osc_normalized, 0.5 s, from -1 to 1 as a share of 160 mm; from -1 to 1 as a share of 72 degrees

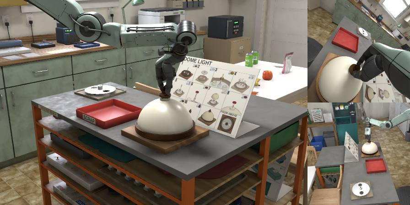R 654 -155 203, 0 0 -100, -13 99 0, 12, tips 20 34 149, 21 76 150, 9 54 76, -14 52 68. Base. Camera 147 -1456 606, 32 90 -31, 94 -34 -1

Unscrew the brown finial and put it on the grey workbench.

[0.000, 0.000, 0.000, 0.000, 0.000, 0.000, 0.59, 0.000, -0.059, -0.005, -0.007, 0.047, -0.001, 0.000, -0.001, 0.040, 0.000, -0.007, 0.037, 0.000, 0.000, 0.000]
